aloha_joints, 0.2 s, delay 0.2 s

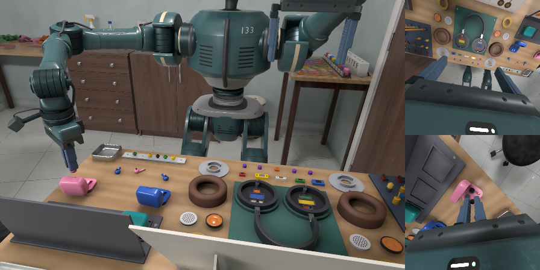R joints 98 55 -107 85 -84 80 -116, 512 -345 881, 0 0 -100, -57 -82 0, 10. L joints 136 26 -119 72 -50 99 -141, 494 175 1168, 0 0 -100, 0 -100 0, 110. Torso joints 342. Base. Camera 1017 75 1268, -87 -15 -47, -17 99 1
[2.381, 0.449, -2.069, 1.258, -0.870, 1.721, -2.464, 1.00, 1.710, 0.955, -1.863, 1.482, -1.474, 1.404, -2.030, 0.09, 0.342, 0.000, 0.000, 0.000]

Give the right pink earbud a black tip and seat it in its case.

[2.381, 0.449, -2.069, 1.259, -0.870, 1.721, -2.464, 1.00, 1.626, 0.938, -1.875, 1.458, -1.514, 1.317, -2.128, 0.00, 0.342, 0.000, 0.000, 0.000]
